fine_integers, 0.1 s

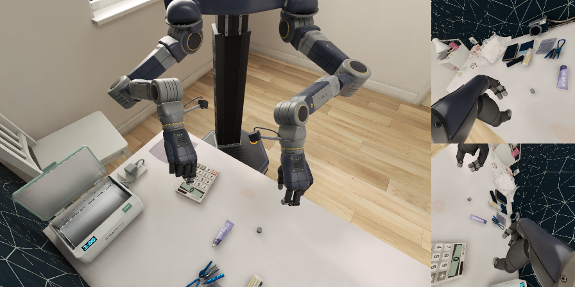R 556 -268 190, 15 -21 -97, 93 37 6, 32, tips 15 14 124, 15 79 125, 6 44 74, -10 40 66, -22 39 59. L 643 13 144, 3 -3 -100, -100 -2 -3, 31, tips 15 -24 124, 24 -70 125, 6 -70 125, -10 -40 66, -21 -39 60. Camera 928 -220 753, -64 8 -77, 15 99 -2
55564,-26833,18967,16331,23916,-1284,3210,1488,1439,12441,1473,7935,12534,592,4364,7420,-997,4006,6593,-2154,3925,5947,64316,1258,14433,-22387,22011,-587,3074,1493,-2392,12431,2362,-6974,12523,635,-6958,12493,-986,-3983,6620,-2142,-3919,5950

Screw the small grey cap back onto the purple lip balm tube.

57768,-25756,17782,15727,23998,-1320,3229,1425,1427,12440,1464,7949,12534,592,4366,7432,-1013,4050,6578,-2133,3924,5955,66679,-2270,11886,-22353,22081,-507,3072,1507,-2457,12440,2359,-6914,12531,620,-6895,12532,-991,-3995,6600,-2114,-3918,5940
